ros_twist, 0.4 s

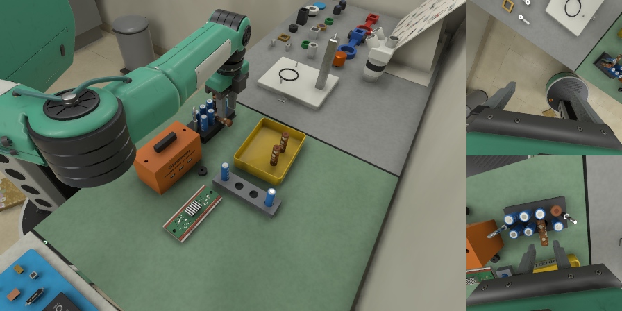R 573 59 80, -1 -1 -100, 44 90 -1, 34. L 479 403 305, 0 0 -100, 0 -100 0, 110. Camera 686 -494 582, -10 62 -78, 98 19 3

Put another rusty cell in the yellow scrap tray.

right_twist: {linear: {x: -0.010, y: 0.004, z: -0.079}, angular: {x: 0.01, y: -0.02, z: -0.02}}
right_gripper: {position: 0.034}
left_twist: {linear: {x: 0.000, y: 0.000, z: 0.000}, angular: {x: 0.00, y: 0.00, z: 0.00}}
left_gripper: {position: 0.110}
